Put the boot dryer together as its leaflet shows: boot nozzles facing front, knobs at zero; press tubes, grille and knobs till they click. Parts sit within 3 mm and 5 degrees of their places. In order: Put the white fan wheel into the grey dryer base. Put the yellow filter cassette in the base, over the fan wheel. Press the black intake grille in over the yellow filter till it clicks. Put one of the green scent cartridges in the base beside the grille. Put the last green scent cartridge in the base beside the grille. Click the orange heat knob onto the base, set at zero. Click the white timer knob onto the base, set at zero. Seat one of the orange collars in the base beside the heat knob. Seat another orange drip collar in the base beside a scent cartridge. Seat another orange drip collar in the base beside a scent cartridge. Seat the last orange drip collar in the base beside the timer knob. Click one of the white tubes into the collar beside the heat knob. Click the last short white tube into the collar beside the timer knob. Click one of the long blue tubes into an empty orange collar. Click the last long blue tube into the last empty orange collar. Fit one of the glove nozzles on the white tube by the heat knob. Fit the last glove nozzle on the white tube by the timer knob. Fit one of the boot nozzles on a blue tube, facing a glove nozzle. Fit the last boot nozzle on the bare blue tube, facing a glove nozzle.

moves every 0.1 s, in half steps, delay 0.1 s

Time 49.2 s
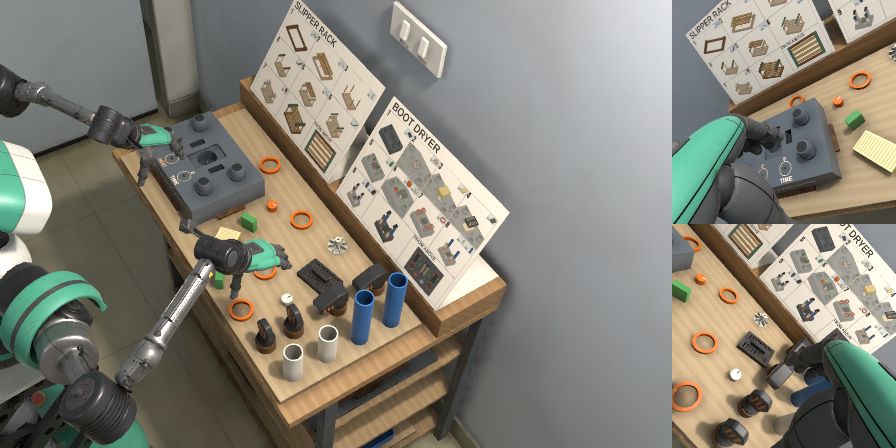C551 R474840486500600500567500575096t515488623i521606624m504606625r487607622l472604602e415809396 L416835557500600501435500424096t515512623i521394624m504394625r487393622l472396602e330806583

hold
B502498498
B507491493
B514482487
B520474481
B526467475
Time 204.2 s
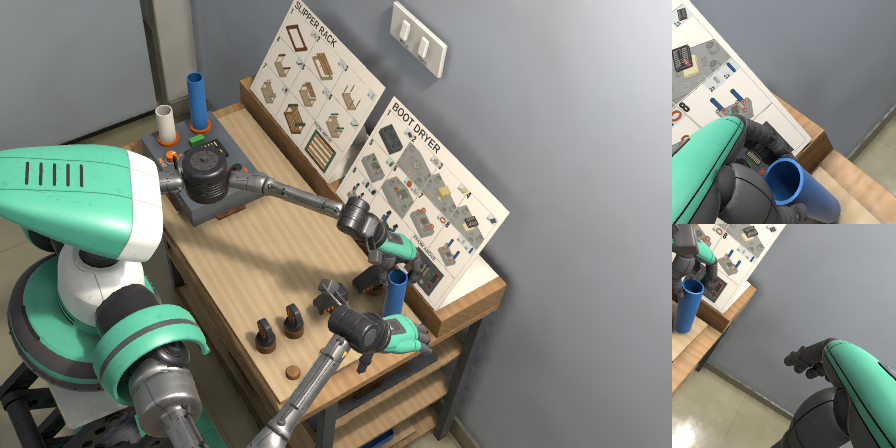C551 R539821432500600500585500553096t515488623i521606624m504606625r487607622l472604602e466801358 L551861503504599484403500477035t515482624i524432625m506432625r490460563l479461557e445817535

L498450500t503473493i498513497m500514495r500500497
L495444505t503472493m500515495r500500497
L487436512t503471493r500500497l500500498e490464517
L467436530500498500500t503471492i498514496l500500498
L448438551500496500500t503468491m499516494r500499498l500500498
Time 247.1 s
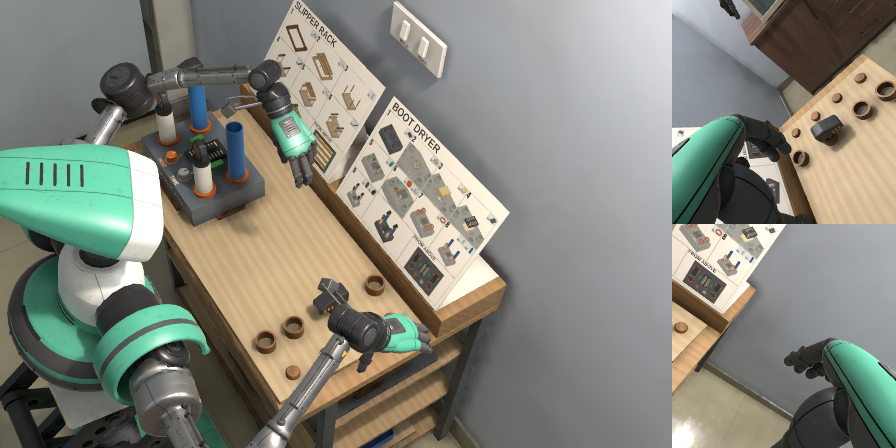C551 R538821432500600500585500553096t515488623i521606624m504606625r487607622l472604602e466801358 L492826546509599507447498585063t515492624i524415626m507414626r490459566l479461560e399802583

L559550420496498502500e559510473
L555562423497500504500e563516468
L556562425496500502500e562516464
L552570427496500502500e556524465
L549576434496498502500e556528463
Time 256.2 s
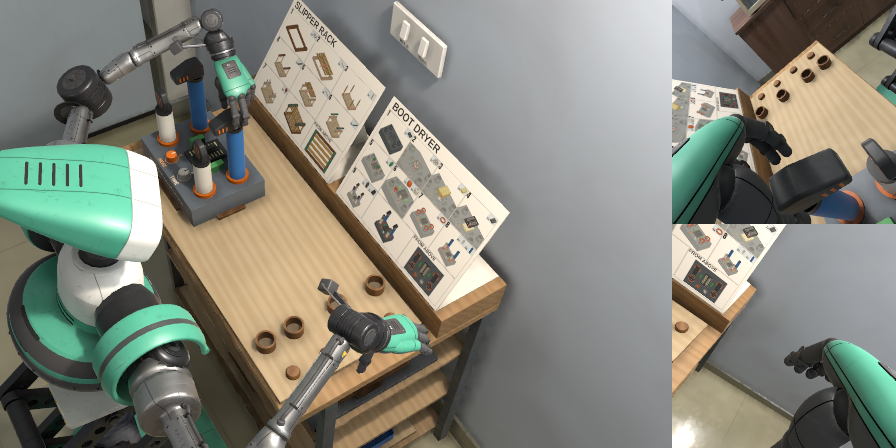C551 R538821432500600500585500553096t515488623i521606624m504606625r487607622l472604602e466801358 L453828597499600501447499585058t515491624i524417626m506417626r490460561l478460555e374809588

L472424499500472500500r500500502
L450434502500466500500r500500502l500500502
L432446504500464500500r500500502
L420462504500462500500r500500502
L416474504500462500500r500500502
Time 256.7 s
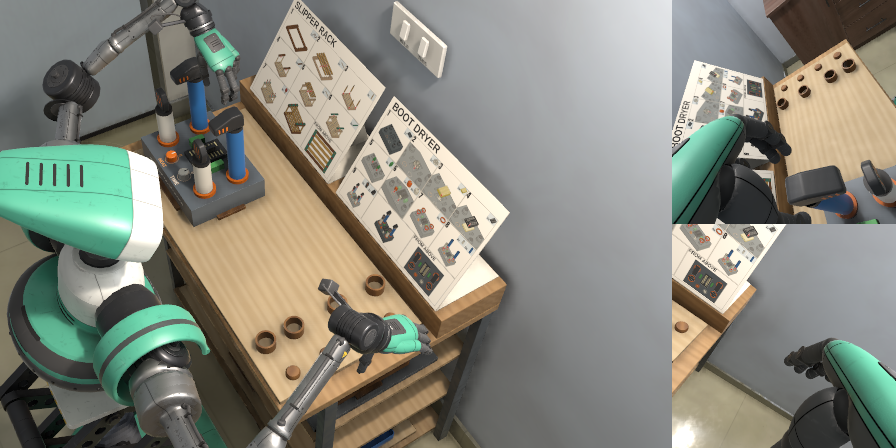C551 R538821432500600500585500553096t515488623i521606624m504606625r487607622l472604602e466801358 L443811597499600501429499570059t515491624i524416625m506417625r490460564l478461559e365805587

L412484504498464500500
L412490504498464500500
L412496504500462500500
L410498505500462500500
L410498505500464500500
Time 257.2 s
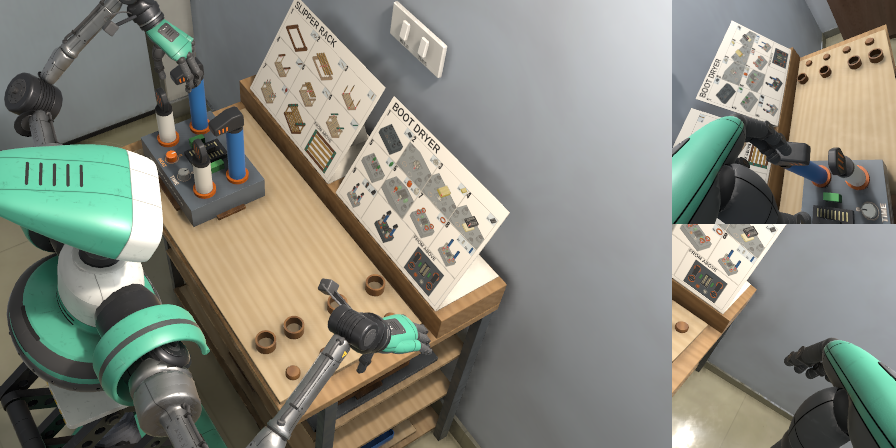C551 R538821432500600500585500553096t515488623i521606624m504606625r487607622l472604602e466801358 L420807599500600500409499541059t515491624i524416625m506417625r490460566l478461560e344811581

L412500502498464500500
L414504502500464500500
L416508504500466502500
L426512505500470502500e460530467
L440516503498474500500e466528470
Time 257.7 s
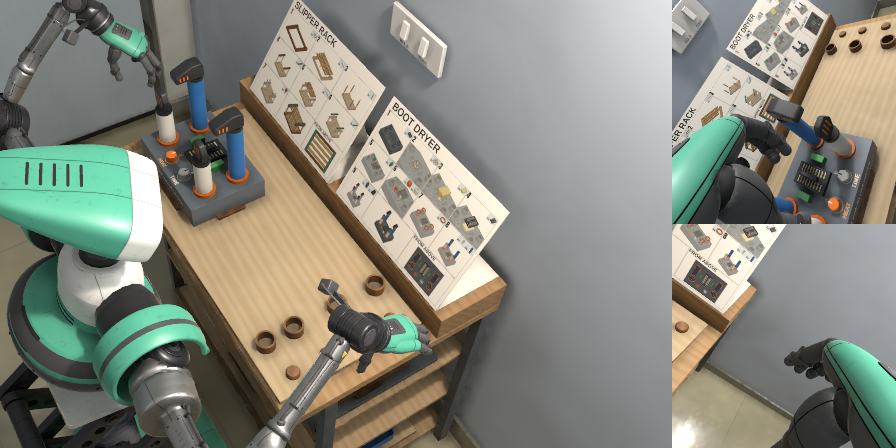C551 R538821432500600500585500553096t515488623i521606624m504606625r487607622l472604602e466801358 L397808600500600500400500509059t515491624i524416625m506417625r490460566l478461560e327819571

L462520503500484500500e477522473
L480522500500492500500e483514478
L492516499e493508491
hold
hold
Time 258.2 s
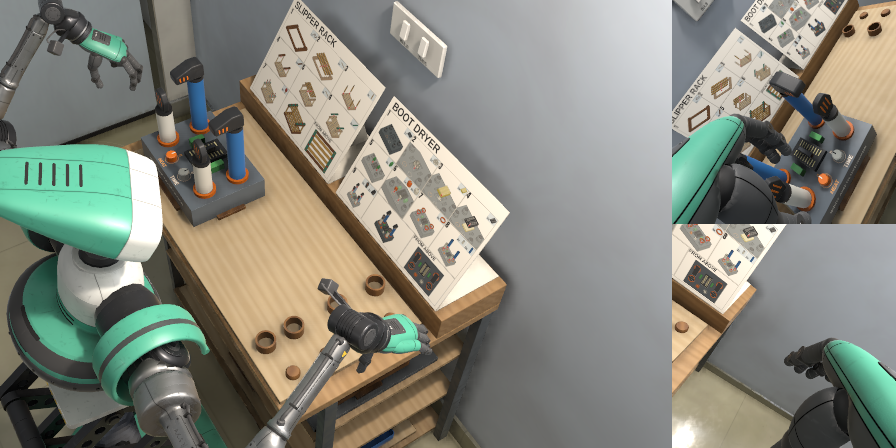C551 R538821432500600500585500553096t515488623i521606624m504606625r487607622l472604602e466801358 L388813600500600500400500495059t515491624i524416625m506417625r490460566l478461560e321825565

hold
hold
hold
hold
hold
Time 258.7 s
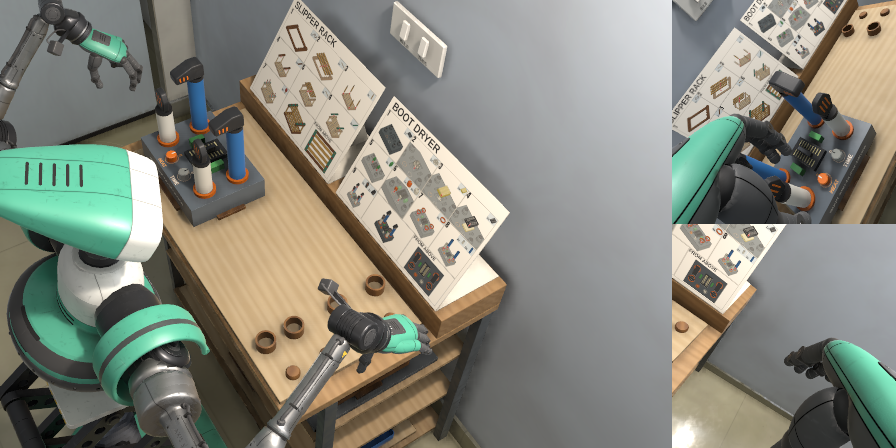C551 R538821432500600500585500553096t515488623i521606624m504606625r487607622l472604602e466801358 L388813600500600500400500495059t515491624i524416625m506417625r490460566l478461560e321825565

hold
hold
hold
hold
hold
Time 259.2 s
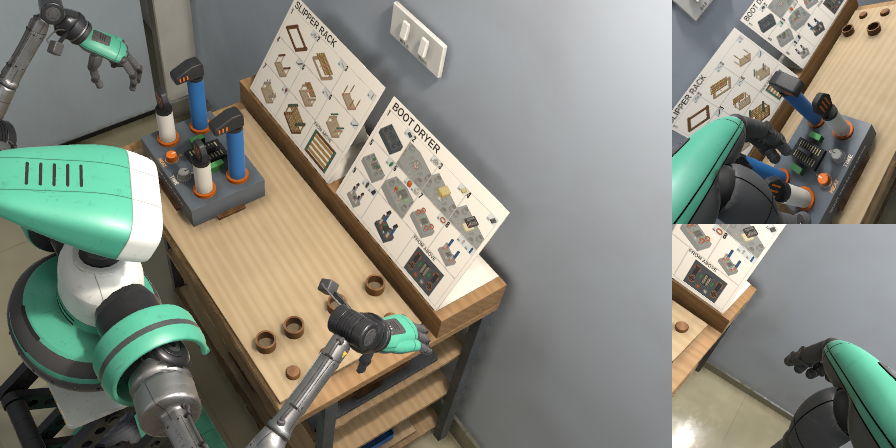C551 R538821432500600500585500553096t515488623i521606624m504606625r487607622l472604602e466801358 L388813600500600500400500495059t515491624i524416625m506417625r490460566l478461560e321825565

done
